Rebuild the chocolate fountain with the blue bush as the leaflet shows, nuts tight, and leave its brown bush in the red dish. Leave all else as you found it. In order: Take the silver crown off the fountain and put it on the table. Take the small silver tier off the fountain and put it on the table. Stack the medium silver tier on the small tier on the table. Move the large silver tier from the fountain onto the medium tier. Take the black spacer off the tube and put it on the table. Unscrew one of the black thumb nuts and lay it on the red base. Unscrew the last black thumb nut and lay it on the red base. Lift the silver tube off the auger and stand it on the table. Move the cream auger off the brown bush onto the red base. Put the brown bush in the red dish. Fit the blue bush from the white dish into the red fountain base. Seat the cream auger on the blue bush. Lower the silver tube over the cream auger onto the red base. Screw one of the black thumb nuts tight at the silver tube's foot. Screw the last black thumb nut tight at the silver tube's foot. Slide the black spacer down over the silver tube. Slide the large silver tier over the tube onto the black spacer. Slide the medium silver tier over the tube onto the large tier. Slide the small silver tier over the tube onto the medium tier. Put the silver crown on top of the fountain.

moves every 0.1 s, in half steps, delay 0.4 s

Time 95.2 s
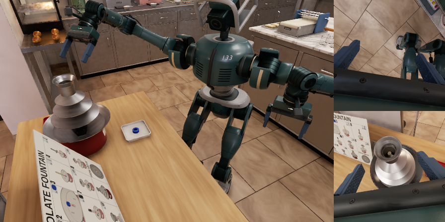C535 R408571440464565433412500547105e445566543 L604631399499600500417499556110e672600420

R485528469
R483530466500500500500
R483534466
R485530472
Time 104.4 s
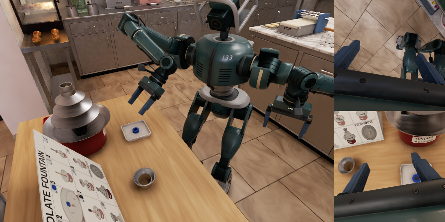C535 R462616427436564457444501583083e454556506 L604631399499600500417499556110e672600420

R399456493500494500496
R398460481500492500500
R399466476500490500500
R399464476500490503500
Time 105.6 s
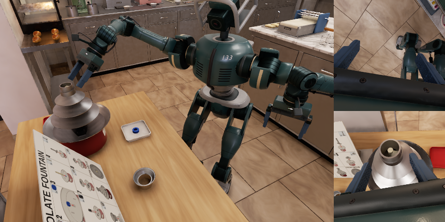C535 R408589430443565449434500575076e445564532 L604631399499600500417499556110e672600420

R484518484
R478528479
R475528479
R479524481
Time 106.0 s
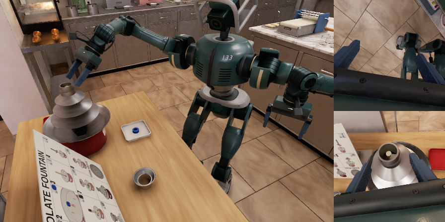C535 R407588430443565449433500575076e445564532 L604631399499600500417499556110e672600420

R485516486
R493510493
hold
hold
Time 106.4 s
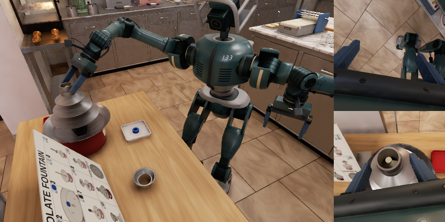C535 R402594426443565449434500575076e444565528 L604631399499600500417499556110e672600420

R500500500500498500488
hold
hold
hold
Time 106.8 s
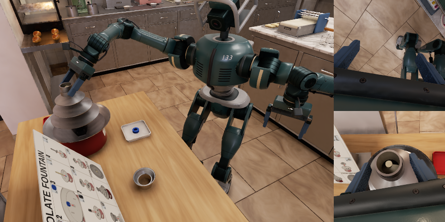C535 R401596424443565449434500575076e444566526 L604631399499600500417499556110e672600420

R500500500500502500486
hold
hold
R500500500
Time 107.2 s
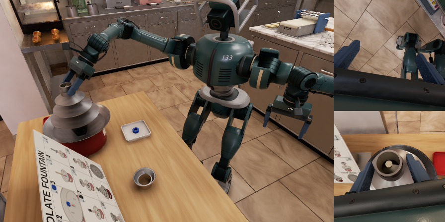C535 R401596424443565449433500574064e444566526 L604631399499600500417499556110e672600420

hold
R500500500500498500496
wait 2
R500486500
R500468500
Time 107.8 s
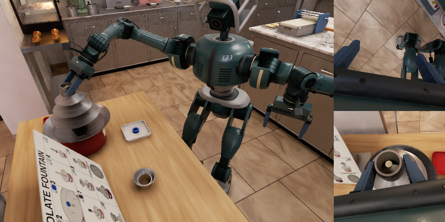C535 R401596424443565449433500575053e444566526 L604631399499600500417499556110e672600420

R502444499
R500430500
R500434500
R500452500
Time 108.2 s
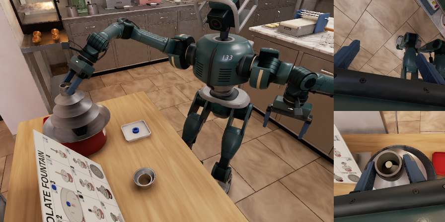C535 R401594424444565449433500574053e444566526 L604631399499600500417499556110e672600420

R500474500498502501500e509484496
R500488500
hold
R500500500
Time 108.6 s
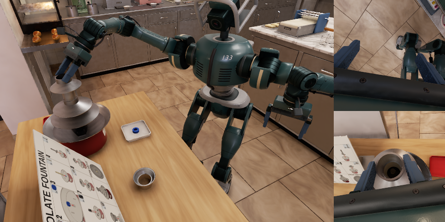C535 R401581424444565449433500574053e446562524 L604631399499600500417499556110e672600420

R503500498
R516502488500498500500
R535502477500496500500
R555488466501494502500
R566470458501490502500
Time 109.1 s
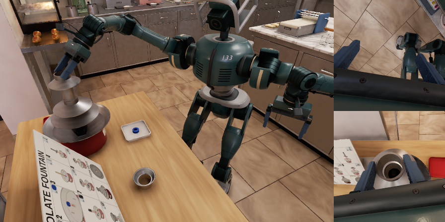C535 R401579424443564449433500575053e447560524 L604631399499600500417499556110e672600420

R576450451500488500500
R583442448499486498500
R588448445500484500500
R592460442500482500500e533472457
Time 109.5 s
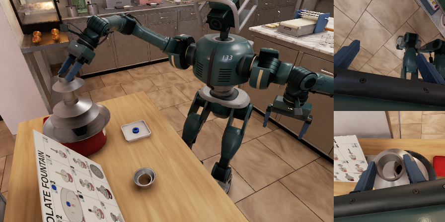C535 R407579420444564448432500573053e448559521 L604631399499600500417499556110e672600420

R596480439500480500500e532478458
R600498437498478501500e527488459
R596522439500478500500e518500460
R590540441500476500500e514506461
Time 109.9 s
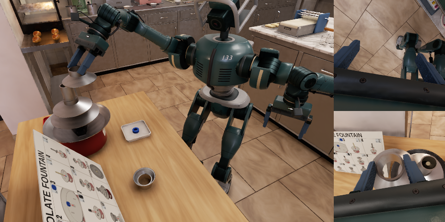C535 R424568409450564442424500566053e454554513 L604631399499600500417499556110e672600420

R587552443499476498500
R583562448499476498500
R580568451500476500500
R579574452500476500500
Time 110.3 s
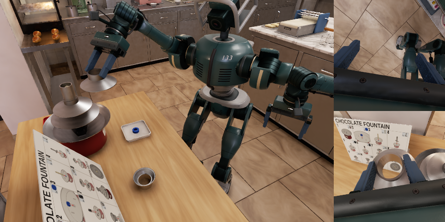C535 R445567396459564436415500553053e459551504 L604631399499600500417499556110e672600420

R574578452500478500500
R569580456500478500500
R569584459500478500500e510528459
R567586460499480498500e513530456
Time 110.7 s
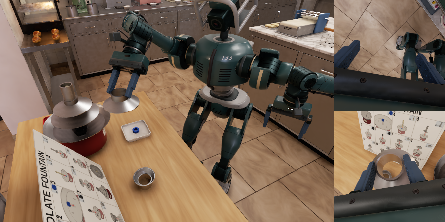C535 R463580384471564429407500538053e461554496 L604631399499600500417499556110e672600420

R565588461499480498500e516536454
R563590460500482500500
R561588462500486500500
R561590462500490500500
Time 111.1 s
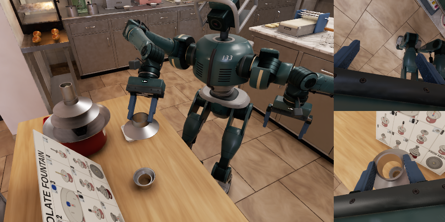C535 R478597375483565426403500522053e463560486 L604630399499600500417499556110e672600420

R559590463498494501500
R558590464498496501500
R559588463500496500500
R557584462500496500500e552556453
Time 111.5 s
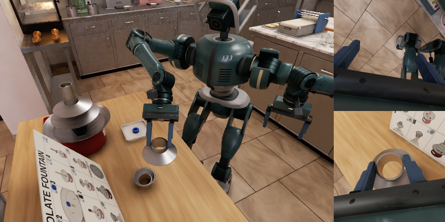C535 R492616366493565424400500510053e467569476 L604631399499600500417499556110e672600420

R547574469500496500500e545550466
R534564478499496498500e536544472
R516556488
R505550497498498501500
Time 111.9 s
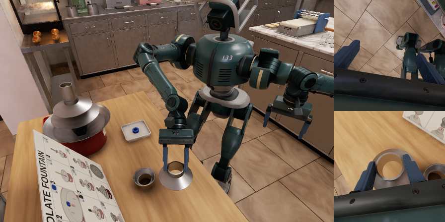C535 R504635358495565424400500506053e476580465 L604631399499600500417499556110e672600420

R500538500
R500524500
R500510500
hold
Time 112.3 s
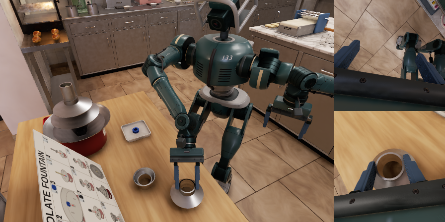C535 R512650353498564424400500503053e484590459 L604631399499600500417499556110e672600420

hold
R498500501502500499523
hold
R500500500500500500500
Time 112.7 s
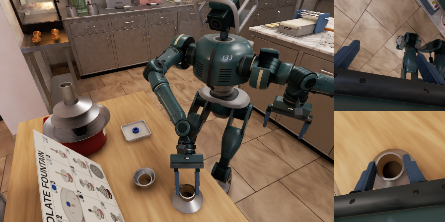C535 R512656352498564423400500502053e484594459 L604631399499600500417499556110e672600420

hold
hold
hold
hold
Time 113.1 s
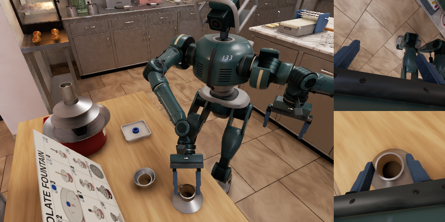C535 R512656353498565424400500503068e484594459 L604631399499600500417499556110e672600420

hold
R499490513
R500476527500502500500
R493460542500510500500
R488454553500516500500
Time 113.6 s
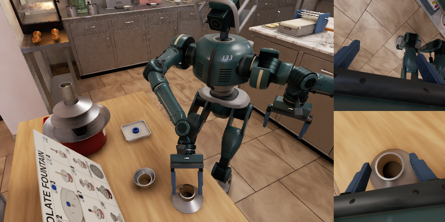C535 R512656353498564424400500502076e484594459 L604631399499600500417499556110e672600420

R479456564500522500500
R468462576500528500500e464450533
R459466588500532500500e463448538
R455466596500534500500
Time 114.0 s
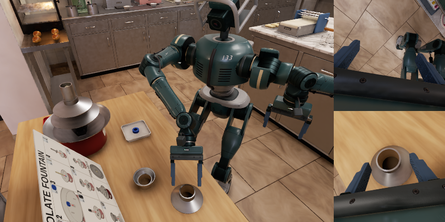C535 R511650359495564424400500507076e480589461 L604631399499600500417499556110e672600420

R451464601503536500500
R451464601503536500500
R448462600501534502500e470456548
R443462597501534502500e471456552
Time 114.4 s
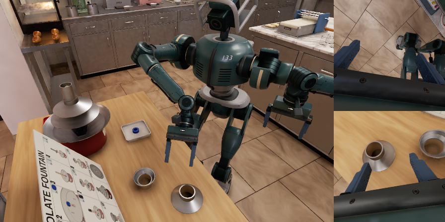C535 R504642376479564426404500527076e472578468 L604631399499600500417499556110e672600420

R437460594502534499500e470460558
R434460591502532499500e467466565
R429458587501530502500e467470570
R423458582501528502500e466474576
